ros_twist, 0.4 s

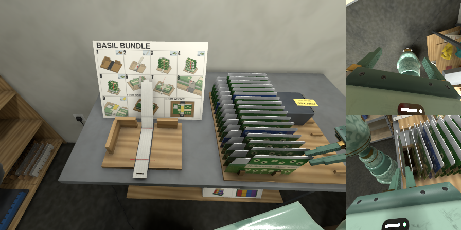R 220 -433 132, 23 75 -62, 96 -29 0, 13. L 309 585 102, -6 -5 -100, 67 -74 0, 110. Base. Head -15 50. Camera 134 -20 537, 62 -17 -77, -26 -97 0

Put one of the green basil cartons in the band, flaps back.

right_twist: {linear: {x: 0.000, y: 0.001, z: -0.048}, angular: {x: -0.01, y: 0.00, z: 0.00}}
right_gripper: {position: 0.000}
left_twist: {linear: {x: 0.000, y: 0.000, z: 0.000}, angular: {x: 0.00, y: 0.00, z: 0.00}}
left_gripper: {position: 0.110}
cmd_vel: {linear: {x: 0.000, y: 0.000}, angular: {z: 0.000}}
head: {pan: 0.00, tilt: 0.00}
